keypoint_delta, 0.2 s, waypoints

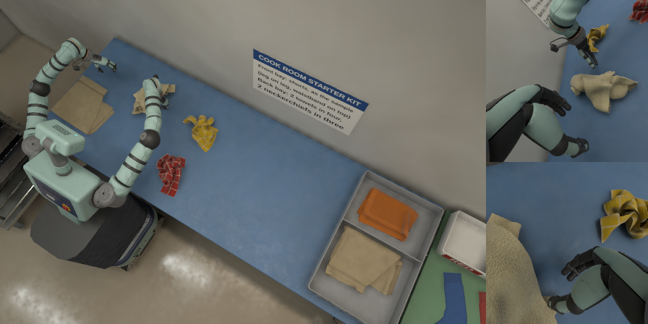R -486 1647 938, -53 82 21, 76 57 -30, 37, tips 12 15 105, 18 64 106, 3 64 105. L -725 1505 1050, 0 100 0, -100 0 -7, 49, tips 13 -8 104, 17 -70 105, 3 -70 105. Base. Camera 1707, -2 94 34, 100 2 0

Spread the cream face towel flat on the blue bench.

R509518500486479515485493511t500500500i500500500m500501500 L500500500t500501500i500500500m500500500 B500500500
